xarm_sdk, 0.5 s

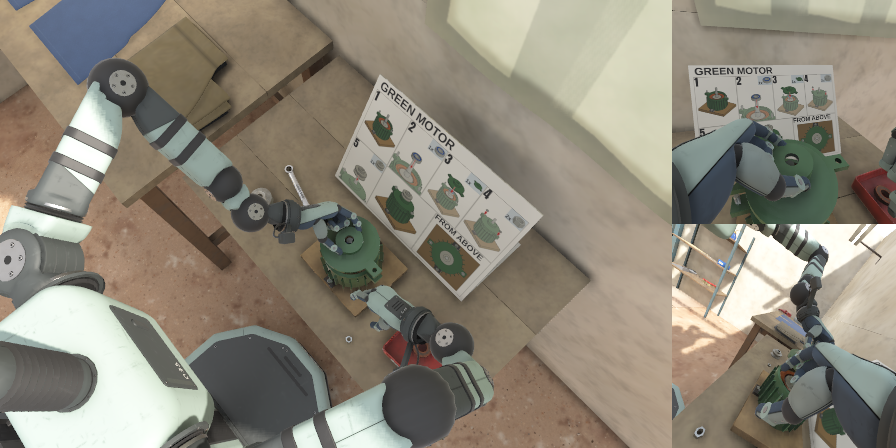R 416 -125 165, -29 36 -89, 8 93 35, 35, tips 13 7 105, 13 72 105, 5 37 62, -9 34 55. L 486 -3 186, 10 -76 -65, -99 -14 0, 30, tips 12 -10 104, 12 -68 105, 5 -38 53, -9 -36 47. Base. Camera 318 -271 1136, 17 30 -94, 75 -66 -8
right.set_servo_cartesian([416.1, -124.8, 165.4, 158.7, -17.6, -178.4])
right.set_gripper_position(367)
right.move_thumb(12.6, 6.7, 104.6)
right.move_index(12.6, 71.6, 105.4)
right.move_middle(5.5, 36.6, 62.2)
right.move_ring(-8.5, 33.5, 55.2)
left.set_servo_cartesian([485.9, -2.6, 186.0, 179.9, -49.7, -82.1])
left.set_gripper_position(318)
left.move_thumb(12.1, -10.3, 104.5)
left.move_index(11.6, -68.2, 104.8)
left.move_middle(5.4, -37.7, 52.6)
left.move_ring(-9.0, -35.9, 46.6)
base.move(0.0, 0.0, 0.0)

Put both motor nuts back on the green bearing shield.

right.set_servo_cartesian([385.9, -126.0, 112.0, 168.6, -4.8, -147.1])
right.set_gripper_position(365)
right.move_thumb(12.6, 6.8, 104.6)
right.move_index(12.6, 71.8, 105.4)
right.move_middle(5.5, 36.6, 62.3)
right.move_ring(-8.6, 34.2, 54.9)
left.set_servo_cartesian([486.1, -1.5, 187.5, 179.9, -49.7, -82.1])
left.set_gripper_position(159)
left.move_thumb(16.4, -52.2, 89.5)
left.move_index(20.2, -21.0, 83.0)
left.move_middle(5.4, -37.8, 52.5)
left.move_ring(-9.0, -35.9, 46.5)
base.move(0.1, 0.0, 0.0)
